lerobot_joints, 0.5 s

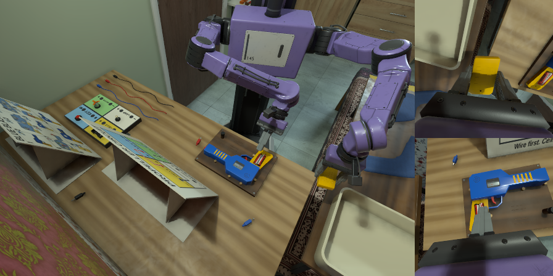R joints 100 5 74 91 30 108 78, 539 27 86, 56 -25 -79, -40 -92 1, 0. L joints 111 29 57 63 88 96 -18, 633 243 110, 0 0 -100, -26 -97 0, 53. Torso joints 652. Base. Camera 1034 -81 707, -62 -12 -78, -20 98 1
{"right_j1.pos": 100.2, "right_j2.pos": 4.8, "right_j3.pos": 74.5, "right_j4.pos": 91.2, "right_j5.pos": 30.2, "right_j6.pos": 107.7, "right_j7.pos": 77.7, "right_grip.pos": 0, "left_j1.pos": 110.8, "left_j2.pos": 28.8, "left_j3.pos": 57.1, "left_j4.pos": 62.7, "left_j5.pos": 88.0, "left_j6.pos": 95.5, "left_j7.pos": -17.7, "left_grip.pos": 56, "t1.pos": 651.6, "forward.pos": 0.0, "left.pos": 0.0, "turn_left.pos": 0.0}

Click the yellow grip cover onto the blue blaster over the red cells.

{"right_j1.pos": 97.9, "right_j2.pos": -0.8, "right_j3.pos": 74.0, "right_j4.pos": 85.7, "right_j5.pos": 29.3, "right_j6.pos": 107.5, "right_j7.pos": 79.1, "right_grip.pos": 0, "left_j1.pos": 110.7, "left_j2.pos": 28.8, "left_j3.pos": 57.1, "left_j4.pos": 62.6, "left_j5.pos": 88.0, "left_j6.pos": 95.5, "left_j7.pos": -17.7, "left_grip.pos": 44, "t1.pos": 651.7, "forward.pos": -0.2, "left.pos": 0.0, "turn_left.pos": 0.0}
